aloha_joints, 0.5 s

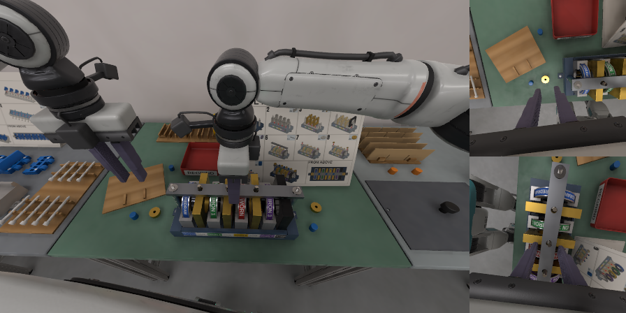R joints 101 5 -88 98 101 -91 -5, 359 50 142, 0 0 -100, 99 14 0, 46. L joints 126 70 -104 128 111 -98 70, 326 283 189, 0 0 -100, 21 -98 0, 30. Torso joints 357. Base. Head 10 46. Camera 149 14 477, 69 12 -72, 17 -99 0
[2.193, 1.219, -1.823, 2.235, 1.946, -1.703, 1.228, 0.23, 1.758, 0.096, -1.538, 1.714, 1.763, -1.591, -0.085, 0.36, 0.357, 0.000, 0.000, 0.000, 0.170, 0.801]

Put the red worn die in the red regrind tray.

[2.193, 1.219, -1.823, 2.235, 1.946, -1.703, 1.228, 0.23, 1.758, 0.096, -1.538, 1.714, 1.762, -1.590, -0.084, 0.00, 0.357, 0.000, 0.000, 0.000, 0.169, 0.800]
